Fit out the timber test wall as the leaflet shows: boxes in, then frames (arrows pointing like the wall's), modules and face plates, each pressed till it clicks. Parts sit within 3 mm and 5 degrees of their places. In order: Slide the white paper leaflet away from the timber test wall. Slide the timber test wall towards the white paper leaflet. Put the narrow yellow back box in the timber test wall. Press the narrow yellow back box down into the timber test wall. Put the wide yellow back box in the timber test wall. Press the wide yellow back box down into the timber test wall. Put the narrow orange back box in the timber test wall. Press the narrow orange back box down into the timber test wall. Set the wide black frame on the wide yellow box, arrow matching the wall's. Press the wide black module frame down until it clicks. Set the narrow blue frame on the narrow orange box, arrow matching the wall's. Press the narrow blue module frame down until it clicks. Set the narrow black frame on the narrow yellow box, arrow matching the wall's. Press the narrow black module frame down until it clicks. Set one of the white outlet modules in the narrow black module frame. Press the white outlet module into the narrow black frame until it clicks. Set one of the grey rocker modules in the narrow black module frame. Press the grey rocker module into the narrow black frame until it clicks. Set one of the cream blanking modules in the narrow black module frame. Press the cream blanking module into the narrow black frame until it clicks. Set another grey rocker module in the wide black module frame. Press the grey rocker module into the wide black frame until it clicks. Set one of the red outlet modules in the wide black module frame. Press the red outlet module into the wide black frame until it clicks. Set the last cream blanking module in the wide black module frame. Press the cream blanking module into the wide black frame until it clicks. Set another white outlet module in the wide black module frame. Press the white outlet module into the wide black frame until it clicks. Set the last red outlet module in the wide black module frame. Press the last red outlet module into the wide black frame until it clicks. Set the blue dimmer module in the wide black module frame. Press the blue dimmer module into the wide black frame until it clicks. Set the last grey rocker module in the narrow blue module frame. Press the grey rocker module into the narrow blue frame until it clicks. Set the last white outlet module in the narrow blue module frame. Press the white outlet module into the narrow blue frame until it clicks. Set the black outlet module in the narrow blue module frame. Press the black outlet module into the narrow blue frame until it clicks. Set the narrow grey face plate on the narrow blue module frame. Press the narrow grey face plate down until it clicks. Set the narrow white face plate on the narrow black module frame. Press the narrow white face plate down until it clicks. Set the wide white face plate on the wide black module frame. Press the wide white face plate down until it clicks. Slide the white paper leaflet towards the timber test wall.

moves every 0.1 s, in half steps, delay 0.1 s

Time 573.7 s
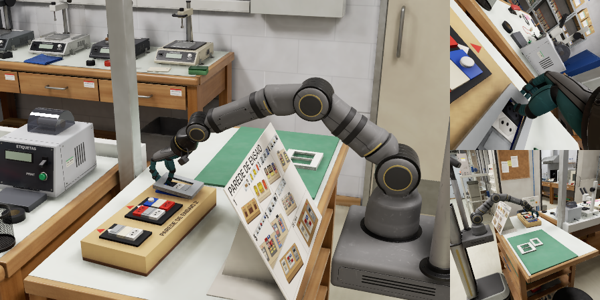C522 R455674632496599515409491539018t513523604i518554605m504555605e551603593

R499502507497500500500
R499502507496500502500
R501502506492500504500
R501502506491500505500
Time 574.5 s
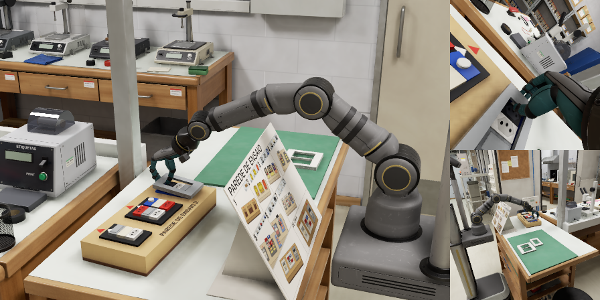C522 R455674633494599509409491540018t513523604i518554605m504554605e552604596

Rt500518495i500489497m500493497
hold
hold
R499502502t500509498i499494499m500496499
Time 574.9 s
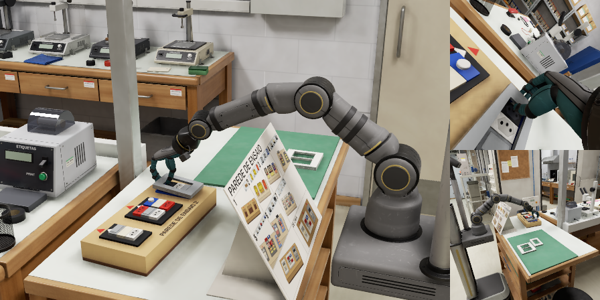C522 R455674633493600507409491540018t513524604i518554606m503554605e553604597

Rt500500499i499500500m501500500
Rt500499500i500501500m500501500
Rt500499500i500502500m500502500
Rt500498500m500502500
R502500501t500497500i500503500m500503500
R502494501t500495500i500503500m500503500
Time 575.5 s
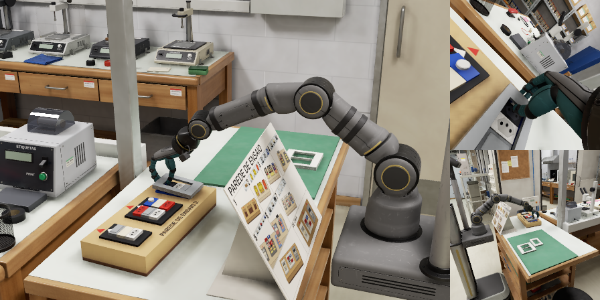C522 R454674633493600507409491540023t513521604i518557606m504558605e552604597

R502488501t500495500
R500486503t500496500
R502486501i500502499m500502499
R503490500t500494501i500508500m500508500
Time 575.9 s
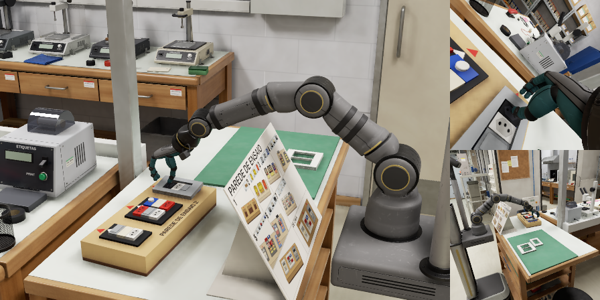C522 R455673633493600507409491540030t513517604i518560606m504560605e553603597

R507492498498500499500t500489501i500513500m500513500
R511496496t500485500i500516500m500516500
R514498496497500497500t500484500i500516500m500516500
R517500495497500497500
